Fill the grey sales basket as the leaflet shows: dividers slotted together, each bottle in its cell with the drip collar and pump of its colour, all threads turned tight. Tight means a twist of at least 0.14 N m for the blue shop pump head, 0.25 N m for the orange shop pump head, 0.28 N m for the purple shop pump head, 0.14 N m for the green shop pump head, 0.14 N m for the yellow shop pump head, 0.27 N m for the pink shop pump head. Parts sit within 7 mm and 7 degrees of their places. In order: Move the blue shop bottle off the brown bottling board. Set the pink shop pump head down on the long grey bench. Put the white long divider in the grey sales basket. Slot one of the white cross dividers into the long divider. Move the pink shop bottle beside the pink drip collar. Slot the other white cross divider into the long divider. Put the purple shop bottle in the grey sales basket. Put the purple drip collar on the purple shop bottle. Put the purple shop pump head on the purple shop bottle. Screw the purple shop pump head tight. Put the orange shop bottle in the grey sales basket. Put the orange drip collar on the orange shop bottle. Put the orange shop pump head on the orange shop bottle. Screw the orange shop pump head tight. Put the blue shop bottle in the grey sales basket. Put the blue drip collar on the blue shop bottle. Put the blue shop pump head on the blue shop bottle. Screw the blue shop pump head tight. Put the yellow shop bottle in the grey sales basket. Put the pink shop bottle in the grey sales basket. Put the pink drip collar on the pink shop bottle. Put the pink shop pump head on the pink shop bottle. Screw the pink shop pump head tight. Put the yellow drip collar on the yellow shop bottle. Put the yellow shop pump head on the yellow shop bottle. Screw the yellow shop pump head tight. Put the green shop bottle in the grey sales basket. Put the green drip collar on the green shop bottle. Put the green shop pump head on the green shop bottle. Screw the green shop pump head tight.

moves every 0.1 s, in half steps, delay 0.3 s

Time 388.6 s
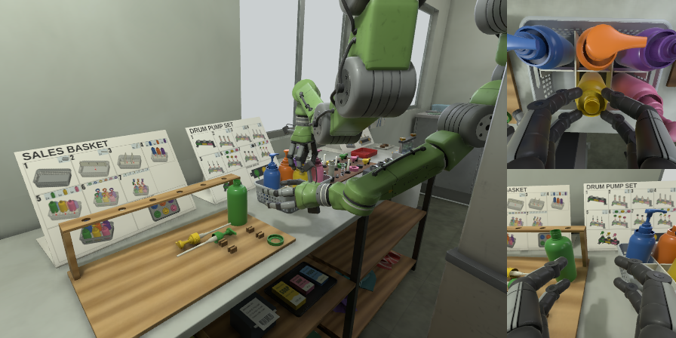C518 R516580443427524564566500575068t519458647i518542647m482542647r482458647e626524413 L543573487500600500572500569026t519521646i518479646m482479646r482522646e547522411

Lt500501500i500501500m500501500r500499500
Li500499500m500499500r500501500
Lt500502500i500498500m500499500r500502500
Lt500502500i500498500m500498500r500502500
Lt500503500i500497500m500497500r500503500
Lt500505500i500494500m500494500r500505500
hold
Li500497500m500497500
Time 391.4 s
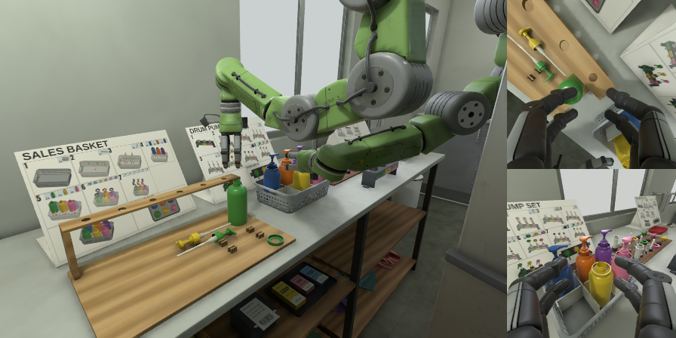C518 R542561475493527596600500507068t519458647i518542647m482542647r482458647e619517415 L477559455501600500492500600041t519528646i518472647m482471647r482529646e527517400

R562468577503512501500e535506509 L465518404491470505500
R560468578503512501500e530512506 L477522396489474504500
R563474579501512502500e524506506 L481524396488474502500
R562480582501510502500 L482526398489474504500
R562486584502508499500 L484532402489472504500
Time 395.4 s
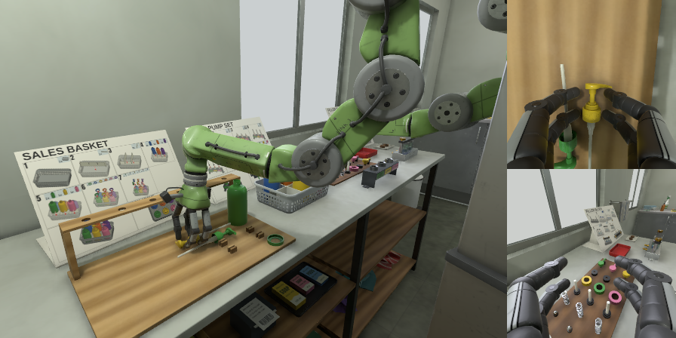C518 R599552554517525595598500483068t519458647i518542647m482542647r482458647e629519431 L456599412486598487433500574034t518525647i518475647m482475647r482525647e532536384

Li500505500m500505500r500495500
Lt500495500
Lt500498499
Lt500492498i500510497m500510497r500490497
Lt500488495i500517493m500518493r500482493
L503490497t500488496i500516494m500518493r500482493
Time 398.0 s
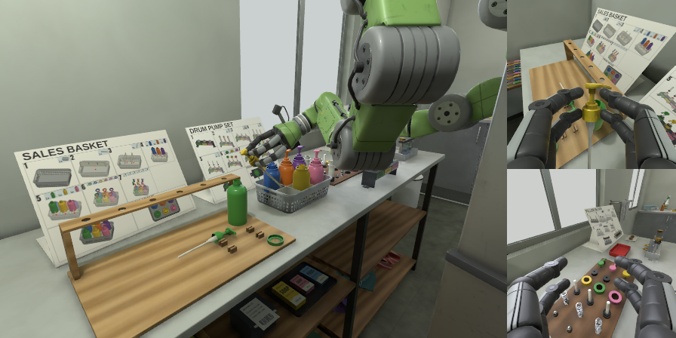C518 R599552554517525595598500483068t519458647i518542647m482542647r482458647e629519431 L503549447412546489485494599022t518519647i518481646m482480647r482520647e550529377

L571454561511542519500r500493498
L569458560508542523500m500507498
L568468558508542529500r500493498
L568480558509544535500
L567492556509546543500m500508498
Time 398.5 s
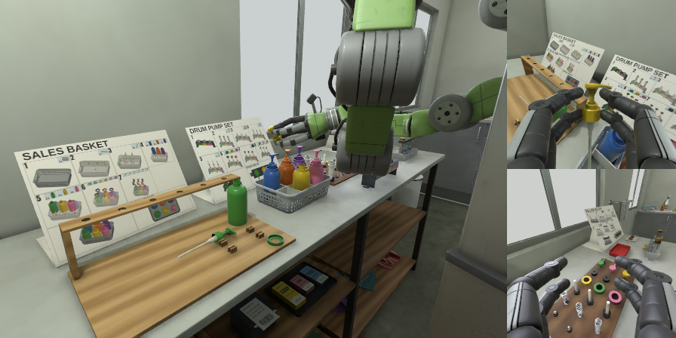C518 R599552554517525595598500483068t519458647i518542647m482542647r482458647e629519431 L522537465407526527523484596022t518519647i518481646m482480647r482520647e550530377

L567502555511546547500r500492498
L563506551511544547500
L552508545508538540500r500492497
L534516528504524524500
L517518513502512512500
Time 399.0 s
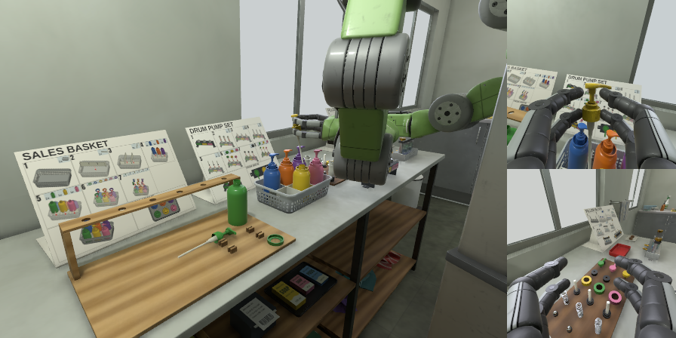C518 R599552554517525595598500483068t519458647i518542647m482542647r482458647e629519431 L538534480420491559560492580022t518519647i518481646m482480647r482520647e550533376

Lm500509497r500492497
hold
L501500497500502500500
Lr500491498
Lm500509497
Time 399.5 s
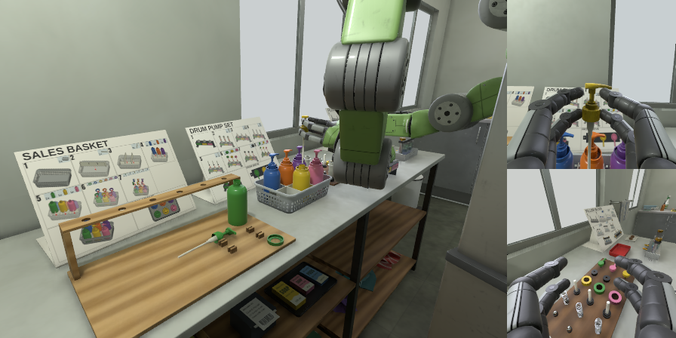C518 R599552554517525595598500483068t519458647i518542647m482542647r482458647e629519431 L545536486432477570571500570022t518519647i518481646m482480647r482520646e550536376

R507498502e502510499 Lm500510497e499514498
R522498509
R538498518
R552498526 Lr500490497
R556500526
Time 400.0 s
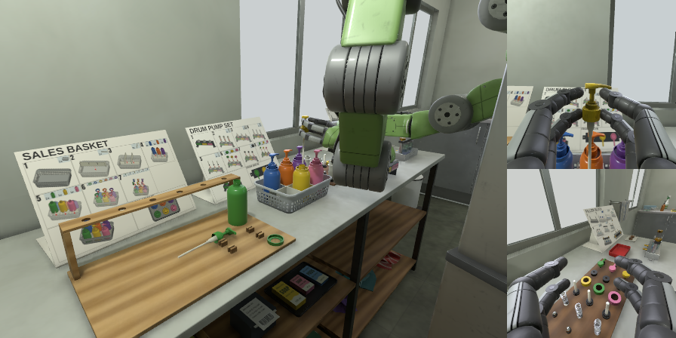C518 R601552555517525595598500483068t519458647i518542647m482542647r482458647e630520431 L545536486432477570572500570022t518519647i518481646m482480647r482520647e550538376

R544498522
R528498513
hold
Lm500511496r500489497
hold
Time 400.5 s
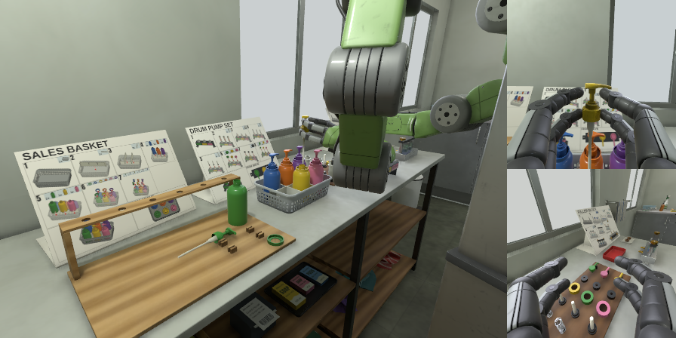C518 R613552562517525595599500483068t519458647i518542647m482542647r482458647e632520432 L545536486432477570572500570022t518519647i518481646m482480647r482520647e550537376

hold
hold
hold
hold
Lr500488496
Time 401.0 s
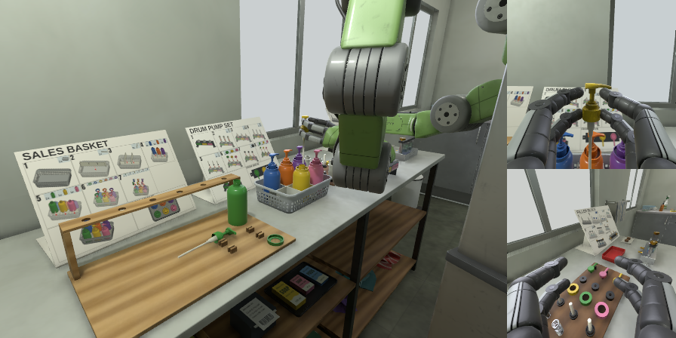C518 R614552562517525595598500483068t519458647i518542647m482542647r482458647e632520432 L545536486432477570572500570022t518519647i518481646m482481646r482520647e550537376

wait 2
L497502497503500501500
L494504496r500488496
L497510497503500501500
L499514498m500511497
L499516498r500487496
L499520496
L501532496m500512496
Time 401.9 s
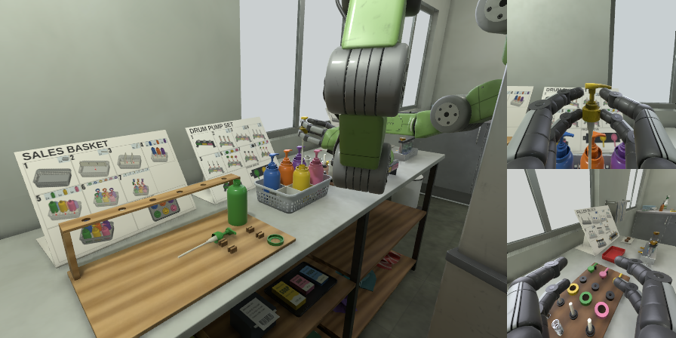C518 R614552562517525595598500483068t519458647i518542647m482542647r482458647e632520432 L544538486432476570572500570022t518519647i518481646m482480647r482520647e550538376

L501546497
L501562497
L501572497m500513496
R499498498 L501566497
L501554497
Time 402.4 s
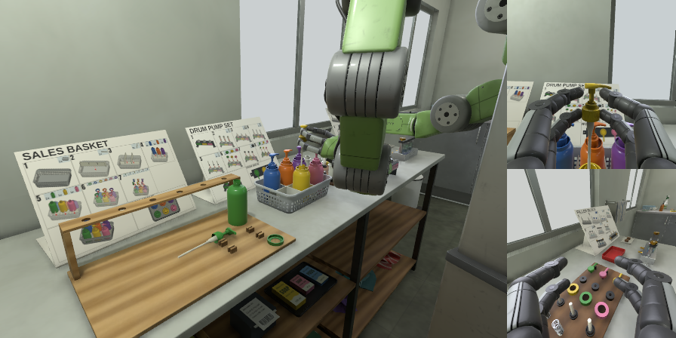C518 R614552562517525595598500483068t519458647i518542647m482542647r482458647e632520432 L544548485432475569572500570022t518519647i518481646m482480647r482519647e551539378

L501542497
L501532497m500514495
L501516497r500488495
L499504498
hold
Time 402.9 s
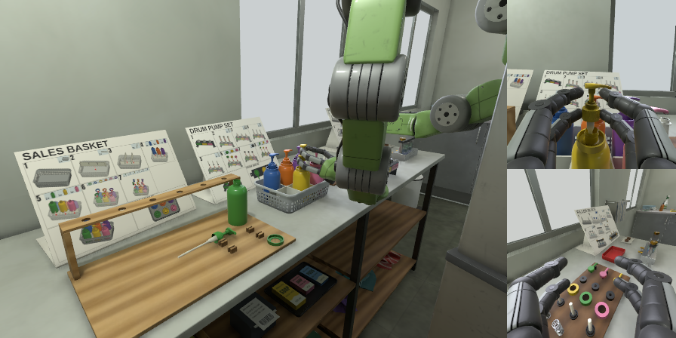C518 R613552562517525595598500483068t519458647i518542647m482542647r482458647e632520432 L544563485432475569572500570022t518519647i518481646m482480647r482519647e554541383

hold
L499504498m500514495
L499508498r500487496
L499510498
L499510498
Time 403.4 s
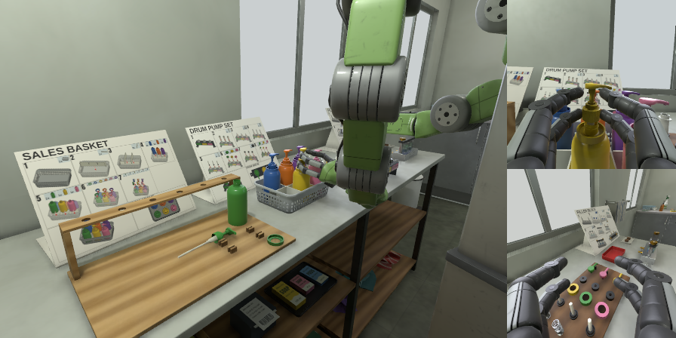C518 R613552562517525595598500483068t519458647i518542647m482542647r482458647e632520432 L544565485432476570572500570022t518519647i518481646m482480647r482519646e554541384

L499510496m500514495
L499510498
Lm500515495r500487496
hold
L501500496
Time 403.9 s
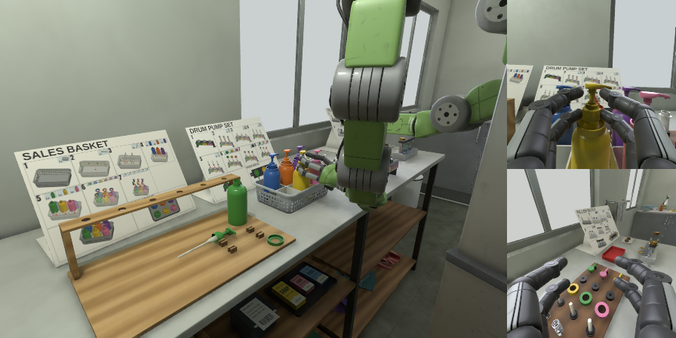C518 R614552562517525595598500483068t519458647i518542647m482542647r482458647e632520432 L544568485432475570572500570022t518519647i518481646m482480647r482520646e555541385

Lr500486496
hold
Lt500503500i500497500m500512496r500489497
Lt500509500i500492500m500505497r500495497
Lt500514500i500487500m500497497r500503498
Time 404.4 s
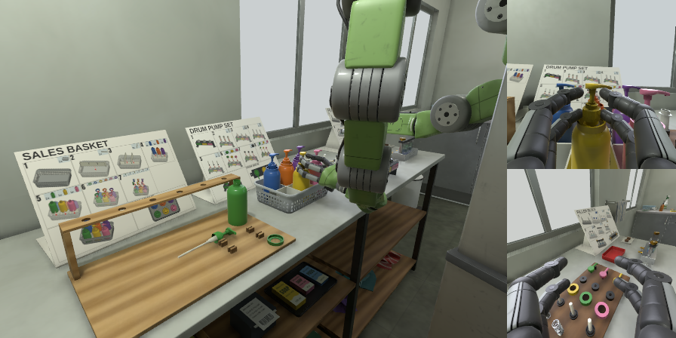C518 R614552562517525595598500483068t519458647i518542647m482542647r482458647e632520432 L544568485432476570572500570022t518519647i518481646m482481646r482520647e555541385

Lt500517500i500483500m500489498r500511498
Lt500514500i500485500m500483499r500517499
L499500498m500481501r500518500
Lm500487502r500513501
hold
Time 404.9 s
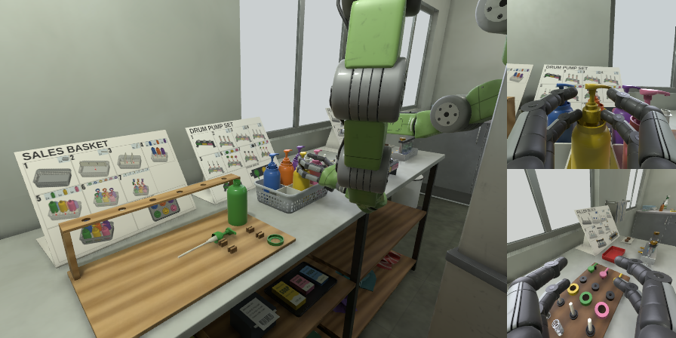C518 R614552562517525595598500483068t519458647i518542647m482542647r482458647e632520432 L544568485432476570572500570052t518535647i518467647m482475644r482526645e555541385

L502498495r500502501
L513496483
L527492469
L534486464
L532476465501500497500
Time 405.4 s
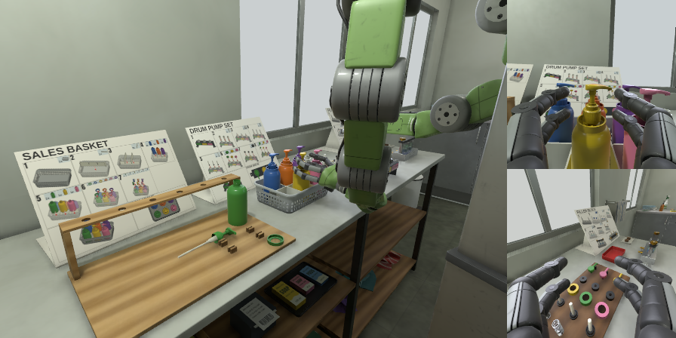C518 R613552562517525595598500483068t519458647i518542647m482542647r482458647e632520432 L545568485432476570572500570065t518540647i518460646m482459646r482541646e555542384

L519456476501504491500
L507444489501508480500
L496456495501514461500
L493476498499520445500
L493486498499522439500
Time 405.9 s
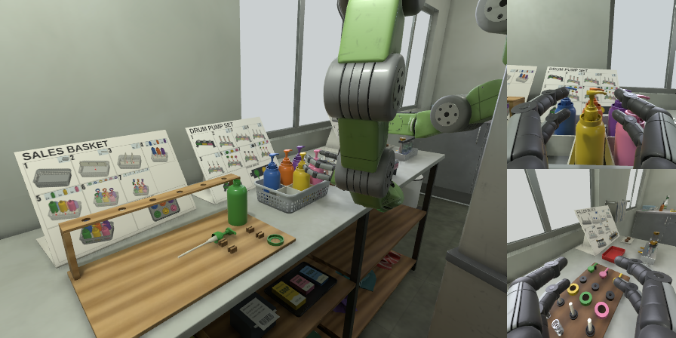C518 R614552562517525595598500483068t519458647i518542647m482542647r482458647e632520432 L552561477433480571573496568065t518540647i518460646m482459646r482541646e551540376

L491488499502522440500
L489490500502522440500
L489490500499522439500
L491490499499516439500
R498500494 L492490501499508439500
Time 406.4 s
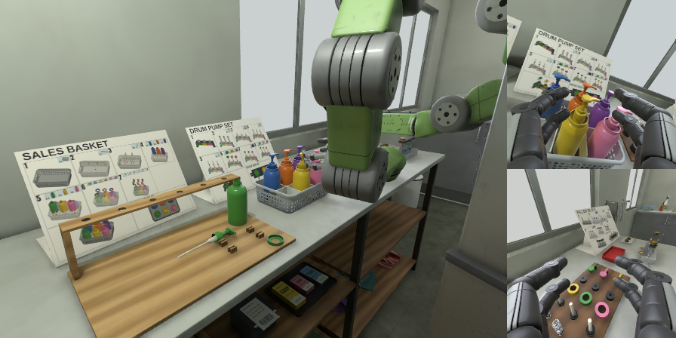C518 R613552562517525595598500483068t519458647i518542647m482542647r482458647e632520432 L550556478446513583572457554065t518540647i518460646m482459646r482541646e541536361

R489506476502500499500 L492492503495492440500
R477512455 L493492505492474441500
R462520435 L494492506488468443500
R451526418 L494494506486466443500
R446528409502500499500 L491494505486466443500
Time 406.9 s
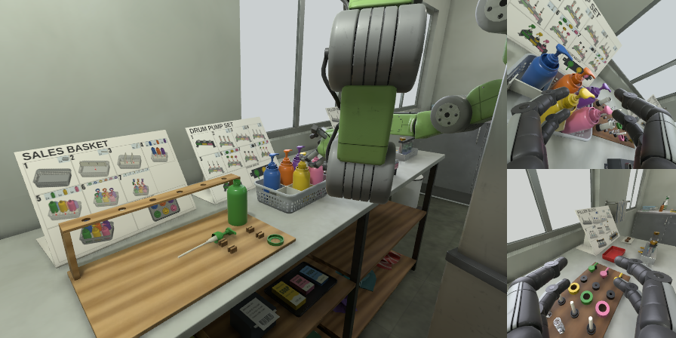C518 R612553558517524596598500483068t519458647i518542647m482542647r482458647e633521429 L548555479464540584538424552065t518541647i518460646m482459646r482541646e542532356

R445528407 L491494505486466443500
R446528409502500499500 L491492505487466445500
R446530409501498497500 L491492505487464445500
R449528408502488499500 L492494507485458452500
R457526411500476500500 L494496506481452460500
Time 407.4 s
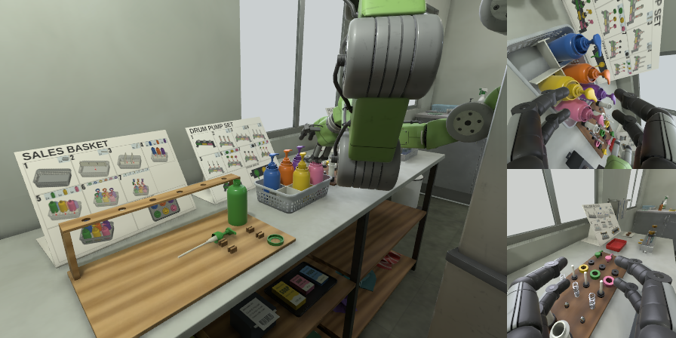C518 R598560535517523596599500483068t519458647i518542647m482542647r482458647e636524419 L546554481470568567476427564065t518541647i518459646m482459646r482541646e548531368

R469520422501456502500 L496496506478448468500
R479516429499440503500 L498496505476444470500
R472518423498438501500 L499496504476444470500
R458520413500442500500e566508453 L497496503475444471500e501458572
R445522412500446500500 L495498504475444471500
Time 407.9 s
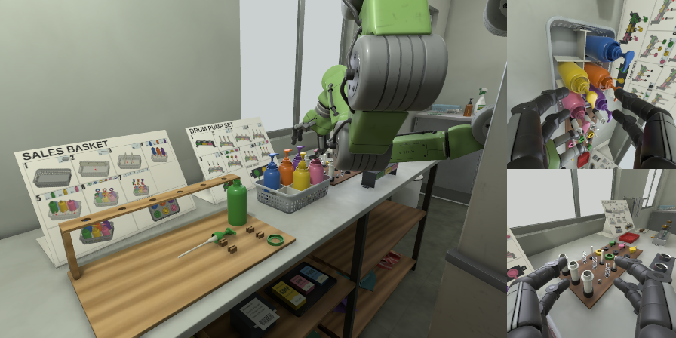C518 R585567512493523597600500508068t519458647i518542647m482542647r482458647e650523408 L544554482477588542425457550065t518541647i518459646m482459646r482541646e551527387

R435522415500454500500 L493498505477444472500
R423524422500470500500 L493498505477446472500
R413524431500486500500 L494502502480452473500
R412524438500494500500 L496508501487466481500
R419522446500496500500 L496510501492482490500
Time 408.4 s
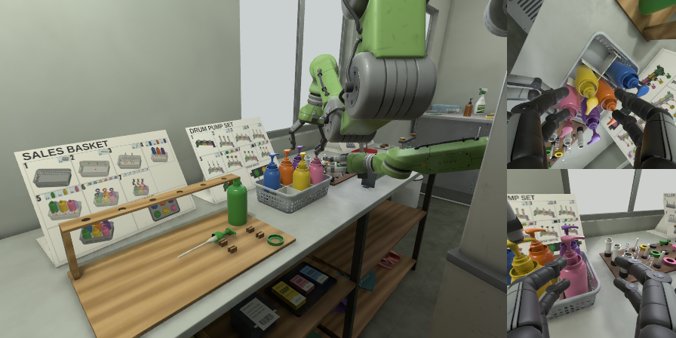C518 R570573490450524583586500552068t519458647i518542647m482542647r482458647e662525404 L543554483489599511401488508065t518541647i518459646m482459646r482541646e549517405

R439522471 L497506499
R462520495 L501502496499498498500
R484512502498498501500
hold
hold
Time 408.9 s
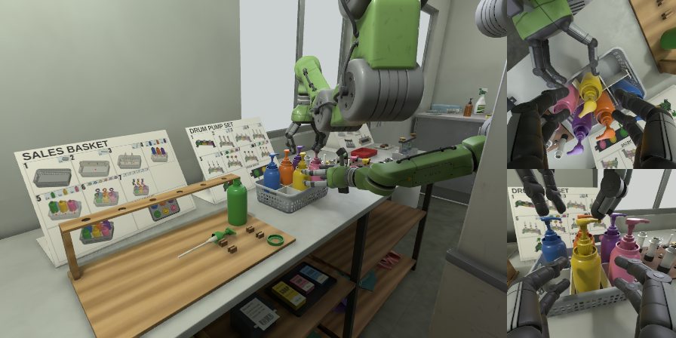C518 R550579478447523581583500555068t519458647i518542647m482542647r482458647e650531413 L543556483500600500401500486065t518541647i518459646m482459646r482541646e547516410

R500498500
L499502498t500497500i500503500m500503500r500497500
Re506512498 L501514497t500492500i500508500m500508500r500492500e500500500
L505530496t500488500i500512500m500512500r500488500
L504542494t500496500i500505500m500505500r500495500
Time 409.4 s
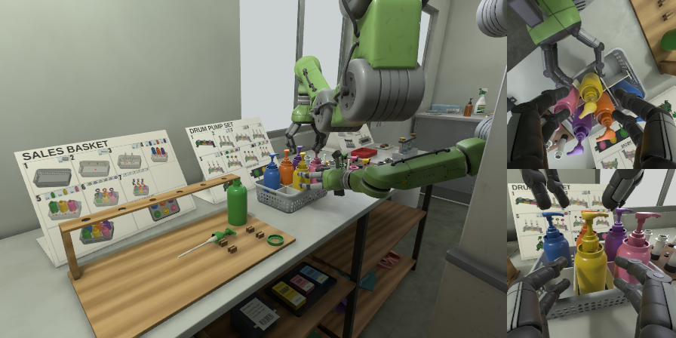C518 R549580479446524581583500556068t519458647i518542647m482542647r482458647e650531413 L543556483501600500401500486065t518541647i518460646m482459646r482541646e547516410

L501548497t500486497i500520496m500520496r500480496
L501546497t500497500i500503500m500503500r500497500
L499538498t500492498i500510498m500510498r500490498
L499522498t500503501i500495502m500495502r500505502
hold
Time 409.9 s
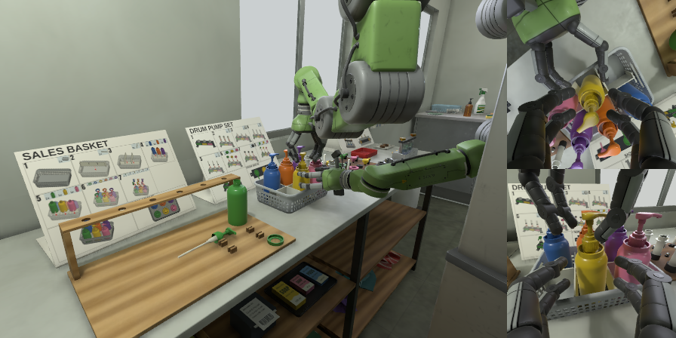C518 R549580478446524581583500556068t519458647i518542647m482542647r482458647e651532413 L543566483500600500401500486035t518526646i518475645m482475645r482525645e547521408

hold
hold
Lt500498500i500503500m500503500r500497500
Lt500495500i500505500m500505500r500495500
Li500505500m500505500r500495500
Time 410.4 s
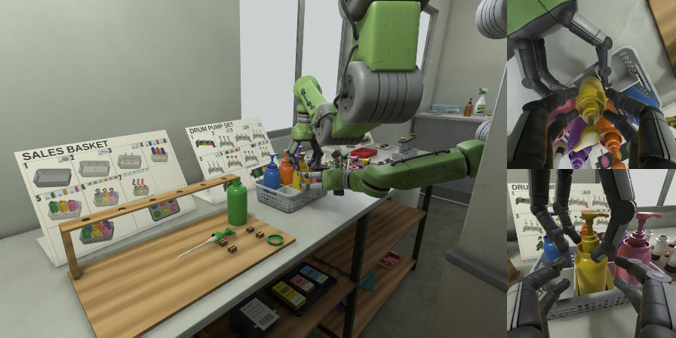C518 R549580478446524581583500556068t519458647i518542647m482542647r482458647e651532413 L543570483501600500401501486039t518527646i518473647m482472647r482527647e547523407

Lt500496500i500505500m500505500r500495500
Lt500496500i500504500m500505500r500495500
Lt500493498i500511497m500511497r500489497
Lt500485494i500523490m500523490r500477490
Lt500481491i500528486m500530485r500470485
L501498497500498500500t500489495i500516492m500525489r500476489
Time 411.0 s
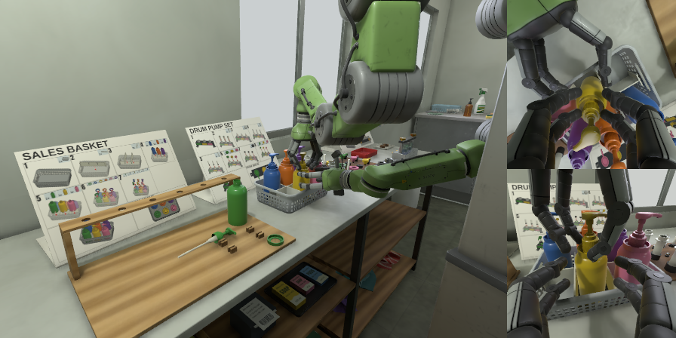C518 R549580479446524581583500556068t519458647i518542647m482542647r482458647e651532413 L543570483501600500401501486026t518521646i518479647m482478647r482521647e547523407

L504498499501486502500t500510505i500484507m500500501r500500501
L506498500501470502500
L510500503500454500500m500501501
L512500504500440500500r500498500
L512500504500434500500m500503500r500497500
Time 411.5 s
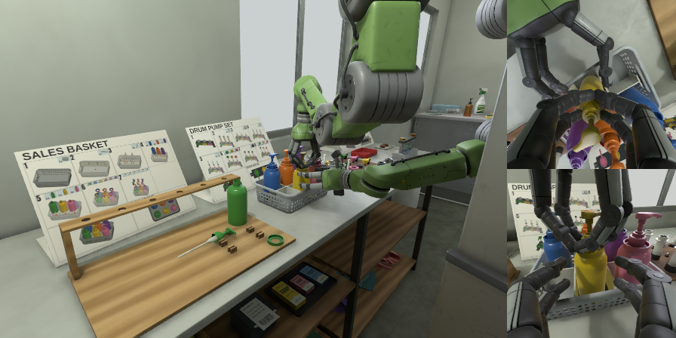C518 R549580479446524581583500556068t519458647i518542647m482542647r482458647e651532413 L544570483500600500402500478005t518513644i518492642m482480647r482520646e548523408

R500500500 L510500505502432499500m500503499
R500502511499498498500 L509498507502432499500r500496499
R496506525 L509498507500434500500m500504499
R491508529 L507500508500434500500m500504499
R484508527 L508500510502436499500r500495499
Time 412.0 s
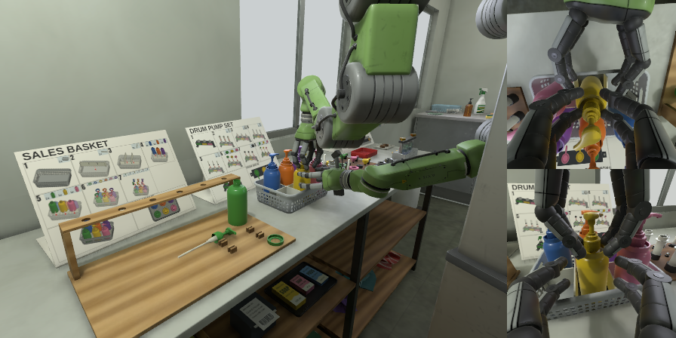C518 R549581479446524580583500556068t519458647i518542647m482542647r482458647e650532413 L546570485500600501431500428022t518519646i518481646m482479647r482521647e549526410

R484506525 L505498509502446499500m500505499
R486506520 L501498504500462500500m500505498
R491502510 L502500499500480500500
Lm500506498r500495498
L501498497r500494498
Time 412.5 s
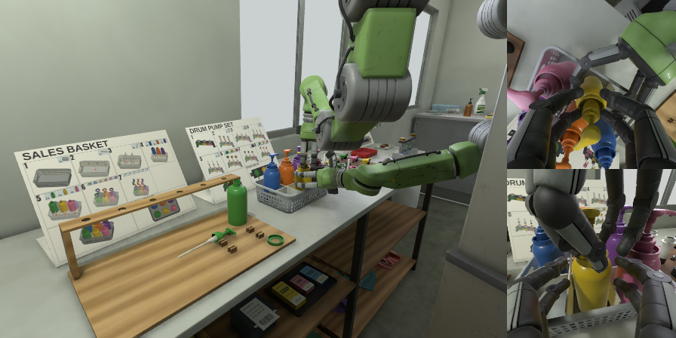C518 R545583487445524580583500556068t519458647i518542647m482542647r482458647e645534414 L548570488499600501480501402022t518519646i518481646m482479647r482520647e549527413

hold
Rt500503500i500497500m500497500r500503500 Lm500506498
R500500500t500508500i500492500m500492500r500508500 Lm500507498r500494498
Rt500512500i500489500m500488500r500512500 Lr500493498
Rt500508499i500488499m500488499r500512499
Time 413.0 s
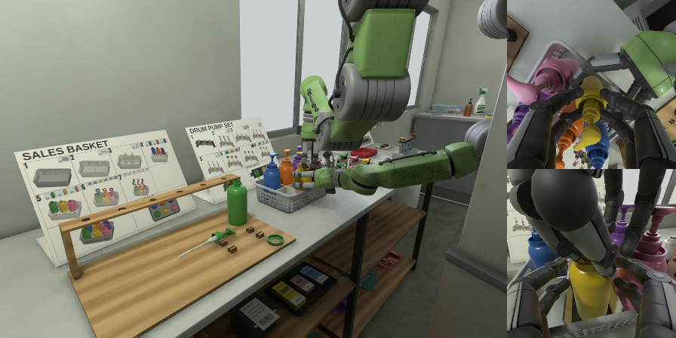C518 R545583488445525580583500556068t519458647i518542647m482542647r482458647e644534414 L548570488499600501486500401022t518519646i518481646m482479647r482520647e549528413

R501498497t500517496i500474493m500474493r500526493
Rt500527490i500461484m500459484r500541484 Lm500508498
Rt499529490i500459483m500456482r500544482 L501498497500504500500r500492498
Rt499526491i500462485m500458484r500542484 L499498496500520500500
Rt499524492i500464486m500461485r500539485 L497500492500542500500
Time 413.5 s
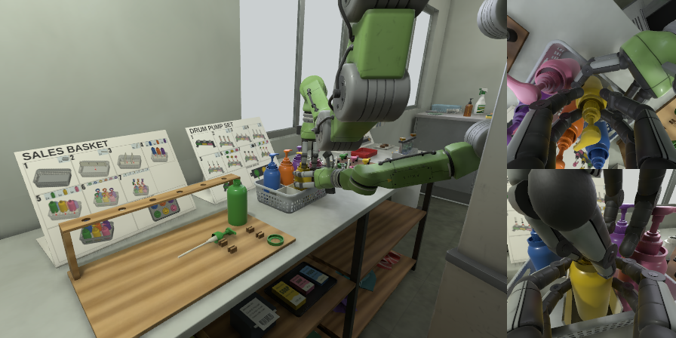C518 R545583488445525580583500556048t519468646i518532646m482535646r482465646e644534414 L548570488500600501486500401022t518519646i518481646m482480647r482520647e549528413

Rt500522493i500466488m500463487r500538487 L496500489500566500500r500491497
Ri500467488m500464487r500536487 L493498486500586500500m500508498
Rt500521494i500468489m500464488r500536488 L491498486500594500500r500491497
Rr500535488 L490500489500594500500r500491497
Rt499520494i500469489m500465488 L487500492500594500500m500509497
